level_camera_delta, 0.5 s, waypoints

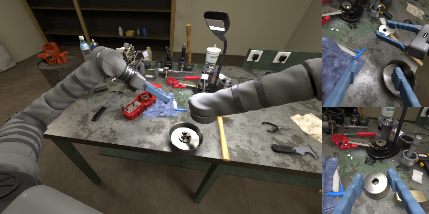R 192 412 511, 23 51 83, 96 -24 -12, 50. L 4 359 464, 71 68 17, 40 -20 -90, 73. Camera 532, 0 68 73, 100 0 0

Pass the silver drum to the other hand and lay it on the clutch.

R425495430491463474490 L541496485500500500500
